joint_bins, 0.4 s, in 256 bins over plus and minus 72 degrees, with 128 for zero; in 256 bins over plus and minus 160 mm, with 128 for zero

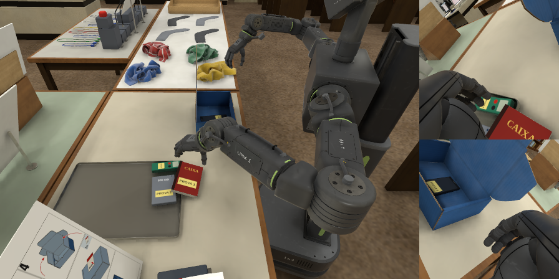R joints 100 79 -88 117 106 -64 -6, 446 -264 157, -7 5 -100, 71 71 -1, 44, tips 13 11 104, 18 68 105, 3 68 105, -11 69 102, -23 70 92. L joints 62 96 -64 129 78 -47 26, 433 333 99, 6 -9 -99, -97 24 -8, 71, tips 13 2 105, 18 -82 105, 3 -81 106, -11 -80 103, -23 -79 90. Torso joints 566. Base. Camera 210 841 642, 24 -72 -65, -95 -32 1

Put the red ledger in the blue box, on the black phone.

128 128 128 128 128 128 128 141 128 128 128 128 128 128 128 128 128 128 128 128 128 128 128 124 126 124 133 90 117 181 255 127 137 124 128 120 124 128 120 124 128 119 124 128 121 124 128 128 128 128
